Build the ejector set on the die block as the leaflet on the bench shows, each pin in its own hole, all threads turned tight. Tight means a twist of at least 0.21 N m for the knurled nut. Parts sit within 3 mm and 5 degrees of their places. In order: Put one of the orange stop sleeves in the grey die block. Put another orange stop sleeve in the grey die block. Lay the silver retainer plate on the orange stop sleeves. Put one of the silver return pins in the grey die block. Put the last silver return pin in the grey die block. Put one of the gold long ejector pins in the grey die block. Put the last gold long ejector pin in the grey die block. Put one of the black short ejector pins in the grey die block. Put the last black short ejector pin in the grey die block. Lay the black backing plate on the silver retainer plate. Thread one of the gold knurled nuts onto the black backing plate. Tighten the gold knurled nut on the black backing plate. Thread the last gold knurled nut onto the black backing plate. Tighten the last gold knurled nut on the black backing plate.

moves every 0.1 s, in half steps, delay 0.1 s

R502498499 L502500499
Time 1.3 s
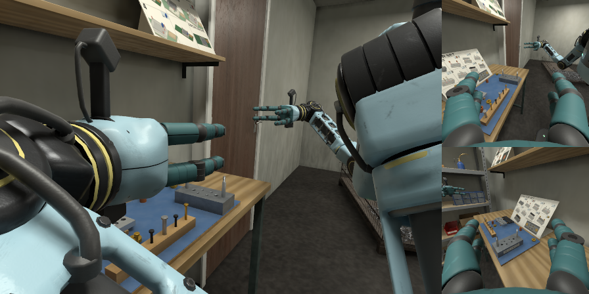C512 R548517481411507455455497589112t519434631i519566631m481566631r481434631e626550446 L490515323514507599599498486112t519566631i519434631m481434631r481566631e548550268

B502497501
B506490503
L503498501 B512479506
R503504507 B518469509
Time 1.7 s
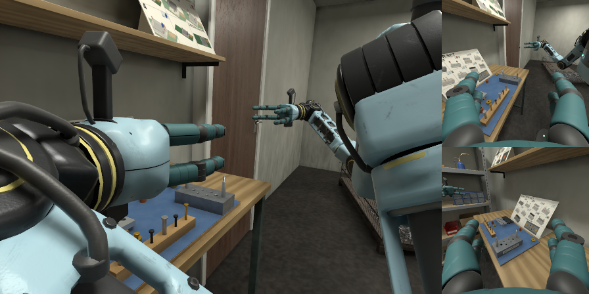C512 R547516483411507454454497589112t519434631i519566631m481566631r481434631e625550448 L490515324514507599599498486112t519566631i519434631m481434631r481566631e548550270

B524460512
B528453514
B531449516
B533446517
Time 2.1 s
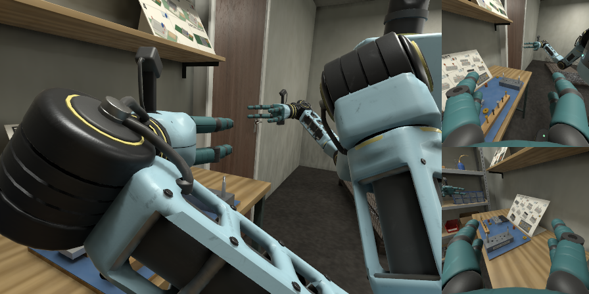C512 R543517506413507450450497587112t519434631i519566631m481566631r481434631e623550475 L494515345509507599600498491112t519566631i519434631m481434631r481566631e554550293

B534445517
B533445517
B531449516
B528454514
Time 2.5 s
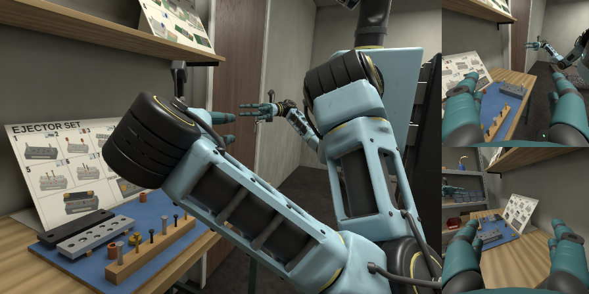C512 R537517532416507446446498584112t519434631i519566631m481566631r481434631e618550504 L496515368504507600600498496112t519566631i519434631m481434631r481566631e558550319

B524460512
B519468509
B513478507
B507488504
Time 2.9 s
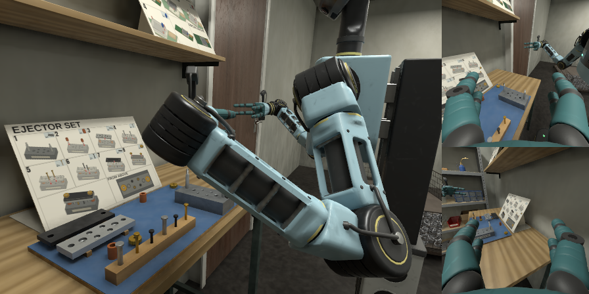C512 R533517547418507443443498582112t519434631i519566631m481566631r481434631e614550521 L496514382501508600600498499112t519566631i519434631m481434631r481566631e561550334

hold
hold
hold
hold
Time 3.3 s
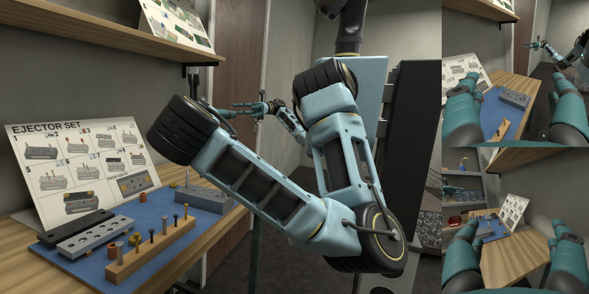C512 R533516546418507443443497582112t519434631i519566631m481566631r481434631e614550522 L496515381501507600600498499112t519566631i519434631m481434631r481566631e561550335

hold
hold
hold
hold
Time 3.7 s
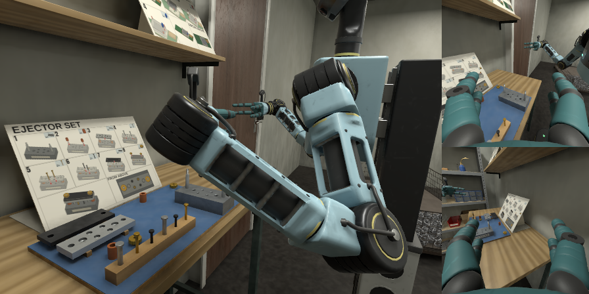C512 R532517547418507443443498582112t519434631i519566631m481566631r481434631e614550522 L496515382501507600600498499112t519566631i519434631m481434631r481566631e561550335

L498502500500498498500t500494500i500506500m500506500r500494500
L489506507497496497500t500488500i500512500m500512500r500488500
L478514518493492496500t500488500i500512500m500512500r500488500
L465522525490488492500t500489500i500511500m500511500r500489500
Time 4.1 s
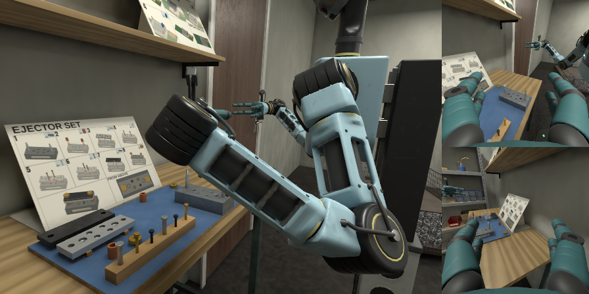C512 R532517547418507443443497582112t519434631i519566631m481566631r481434631e614550522 L495516383500509600600497501096t519555631i519444631m481444631r481556631e560550335

L449532535485482489500t500489500i500511500m500511500r500489500
L436540543480476486500t500489500i500511500m500511500r500489500
L425550547475472483500t500490500i500511500m500511500r500489500
L418556551473468482500t500497500i500505500m500505500r500495500
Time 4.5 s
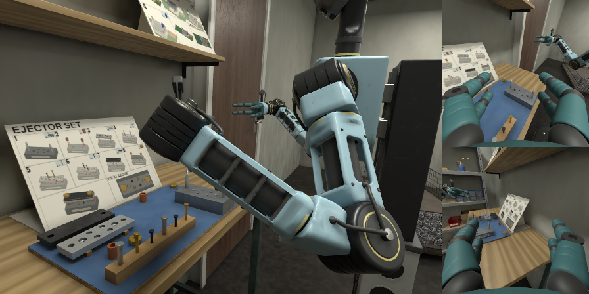C512 R532517547418507443443497582112t519434631i519566631m481566631r481434631e614550522 L487521389492517598599491510073t519544631i519454631m481454631r481546631e558549334

L414560550472466480500t500486499i500521498m500521498r500479498
L413562547470464481500t500497500i500505500m500505500r500495500e459470469
L418562541470464479500t500485497i500521496m500521496r500479496
L425560537470464479500t500505500i500494500m500494500r500506500
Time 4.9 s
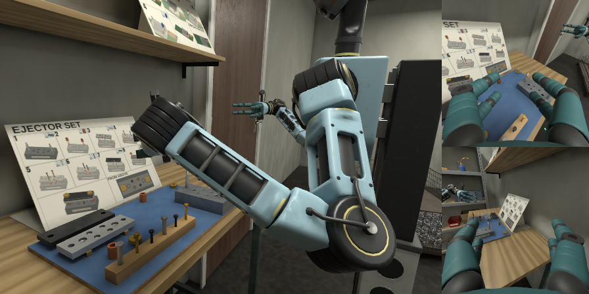C512 R532517547418507443443497582112t519434631i519566631m481566631r481434631e614550522 L472531397478533592594483529051t519535631i519467631m481467631r481533631e552546331

L434554533470464479500
L443548529470464481500
L454540522470464481500
L465532517470464481500
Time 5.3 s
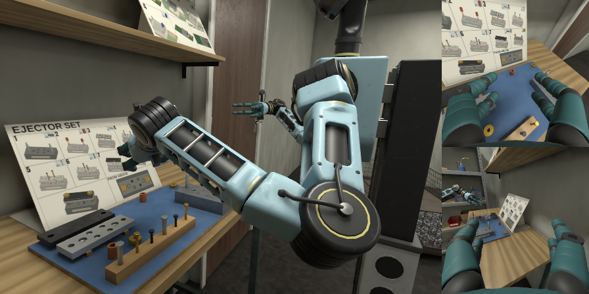C512 R532517547418507443443497582112t519434631i519566631m481566631r481434631e614550522 L461540402467551579585479549059t519539631i519463631m481463631r481537631e544540326

L478522512470464479500
L487516507470464479500i500499500m500499500r500501500
L495510503470466481500
L500510500470466481500
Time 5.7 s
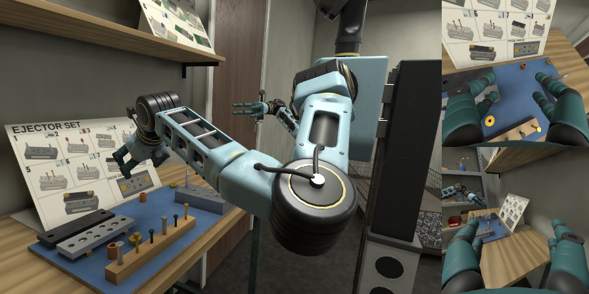C512 R532517547418507443443497582112t519434631i519566631m481566631r481434631e614550522 L457545404460569560569479570061t519539631i519461631m481461631r481538631e533530322

L506506499470466481500
L510502498472466478500
L516500496472466478500
L519496495472466478500e437414505
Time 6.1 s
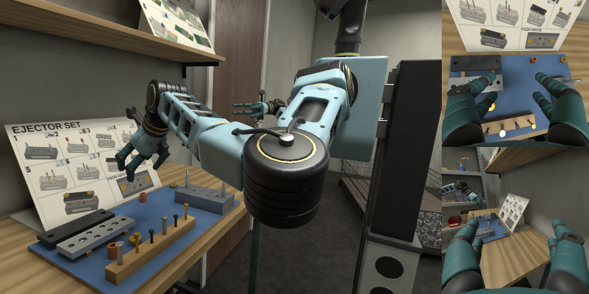C512 R532517547418507443443497582112t519434631i519566631m481566631r481434631e614550522 L458546404460582540553485584061t519539631i519461631m481461631r481539631e524519321

L522496490472466478500e442432515
L524492488472466480500
L524492488475470482500
L525492492478476485500
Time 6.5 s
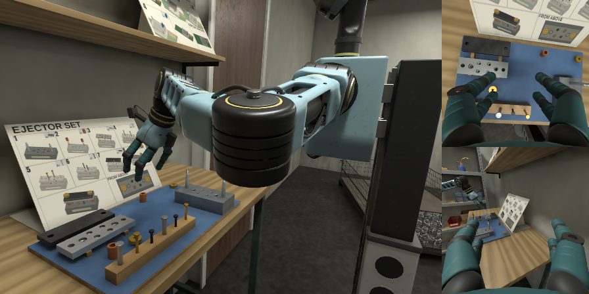C512 R532517547418507443443498582112t519434631i519566631m481566631r481434631e614550522 L461546402463590522537492593061t519539631i519461631m481461631r481539631e517511323

L522492497483482488500
L516494498487488491500
L512496499
L508500498495496497500
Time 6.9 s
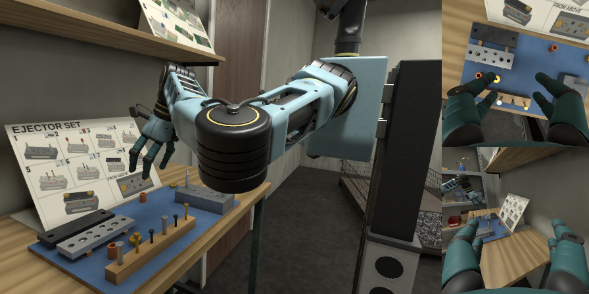C512 R532517547418507443443497582112t519434631i519566631m481566631r481434631e614550522 L464545401468594510527499596062t519539631i519461631m481461631r481539631e512515328

hold
hold
hold
hold
hold
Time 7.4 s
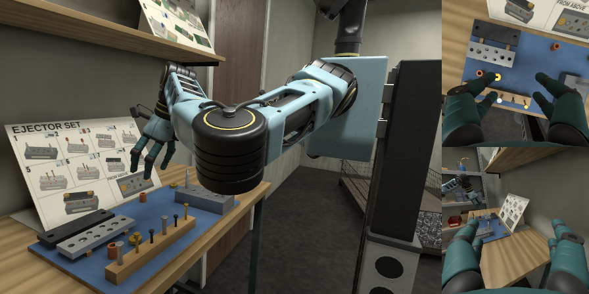C512 R532517547418507443443497582112t519434631i519566631m481566631r481434631e614550522 L465545401468594508526500597062t519539631i519461631m481461631r481539631e511516330

L502498500
L504498499
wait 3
L501498498
hold
hold
L498506490502502501500t500488500i500512500m500512500r500488500
L492518477503502503500
L480538453501504506500t500488500i500512500m500512500r500488500
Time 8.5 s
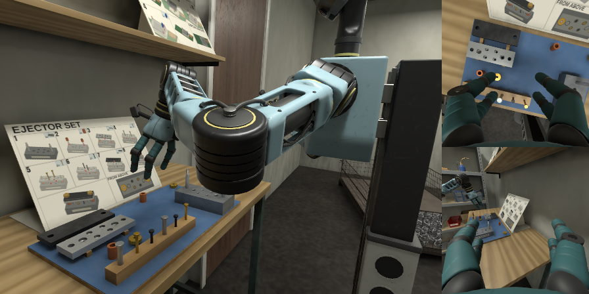C512 R532517547418507443443498582112t519434631i519566631m481566631r481434631e614550522 L464546400468594509526500597051t519533631i519466631m481466631r481534631e512515328

L471556433502506508500t500496499i500507499m500507499r500493499
L466562428502508510500t500487496i500521494m500521494r500479494e538298453
L467558432502508510500t500495499i500507499m500507499r500493499e524302482
L467554434504508509500t500501501i500498501m500498501r500502501
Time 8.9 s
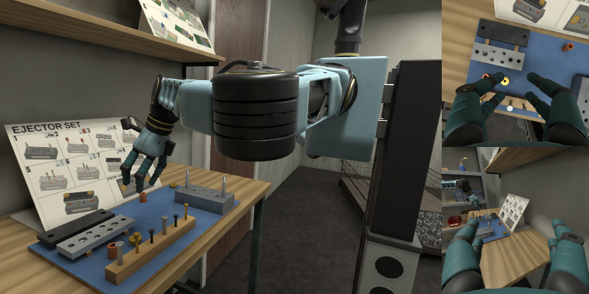C512 R532517547418507443443497582112t519434631i519566631m481566631r481434631e614550522 L460553392465593510528500596030t519524630i519478630m481478630r481522630e518500320

L463562425504508509500
L459572411505508511500
L463570417503508512500
L470562431502506510500
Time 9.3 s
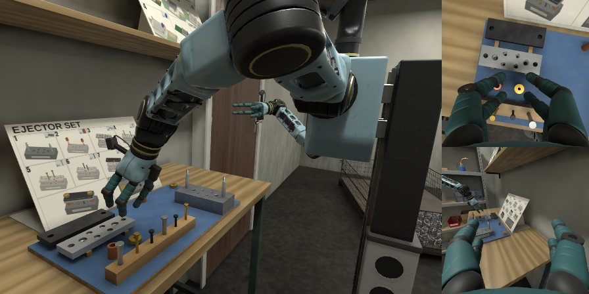C512 R532517547418507443443498582112t519434631i519566631m481566631r481434631e614550522 L453565379461591515533499594032t519524631i519477631m481477631r481523631e520480320

L483544455
L492528475
hold
hold
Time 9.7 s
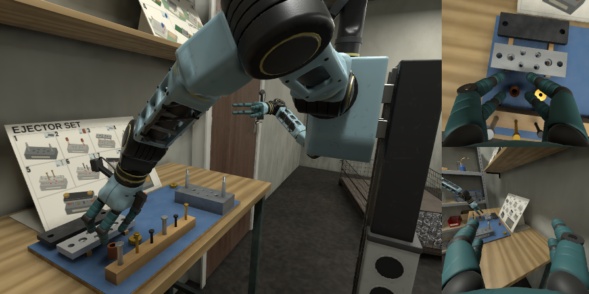C512 R532517547418507443443497582112t519434631i519566631m481566631r481434631e614550522 L450572372458589516535500594032t519525631i519476631m481476631r481524631e520481320

hold
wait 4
L502504501
L500512502
L500524502500500502500
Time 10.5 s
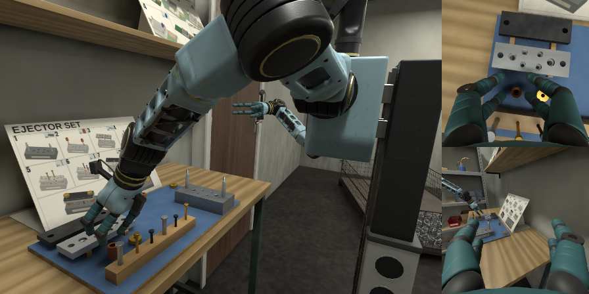C512 R532517547418507443443497582112t519434631i519566631m481566631r481434631e614550522 L450573372458589516535500594032t519525631i519476631m481476631r481524631e520482320

L500534502t500494500i500506500m500506500r500494500
L502532500t500488500i500512500m500512500r500488500
L502524500t500488500
L502514500t500497499i500505499m500505499r500495499
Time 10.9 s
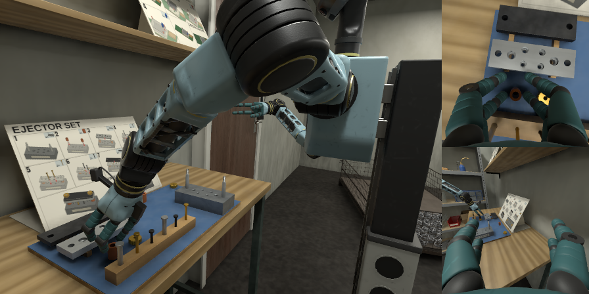C512 R532517547418507443443497582112t519434631i519566631m481566631r481434631e614550522 L449577372457589516535500594022t519519631i519481631m481481631r481519631e519486320

Lt500499498i500506497m500507497r500492497
Lt500499498i500505497m500508496r500491496
hold
Li500502499r500492497
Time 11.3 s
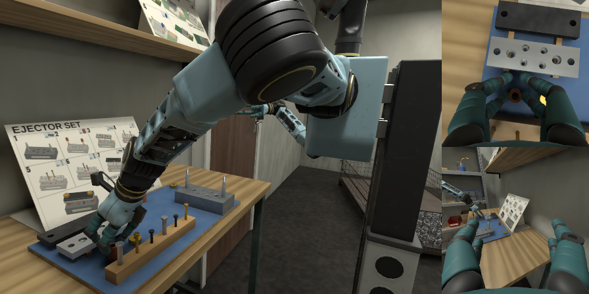C512 R532517547418507443443497582112t519434631i519566631m481566631r481434631e614550522 L449579372457589516535500594008t519514629i519489629m481483631r481516631e519488319

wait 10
L502490501
L503478505
L510462522
L517448545500502500500
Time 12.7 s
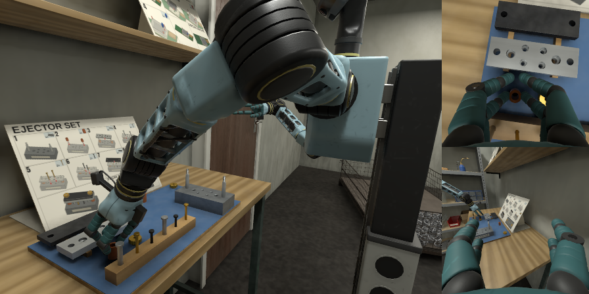C512 R532517547418507443443497582112t519434631i519566631m481566631r481434631e614550522 L449578373457589516535500594006t519513629i519491628m481483630r481516631e519487319

L531444577
L540446601500504500500
L546450618
L547452624
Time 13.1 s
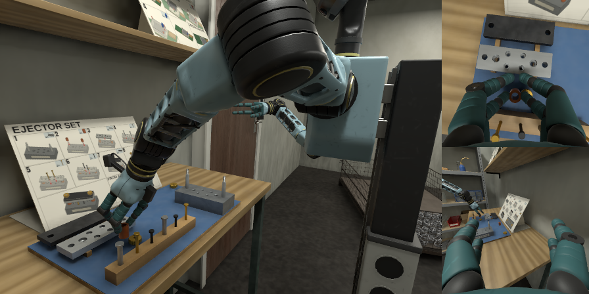C512 R532517547418507443443497582112t519434631i519566631m481566631r481434631e614550522 L454569385458589517537500593006t519513629i519491628m481483630r481516631e519492319

L547452624500502500500
L548450626
L549450630500504500500
L550450634
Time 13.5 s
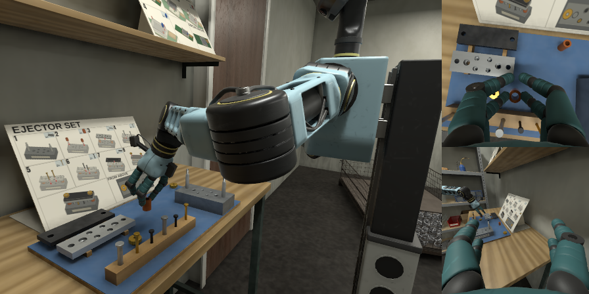C512 R532517546418507443443497582112t519434631i519566631m481566631r481434631e614550522 L461562405458589517537500593006t519513629i519491628m481483630r481516631e514520328

L550450634500504502500
L552450633500504502500
L551452631e438526633
L551454630502504500500e435492628
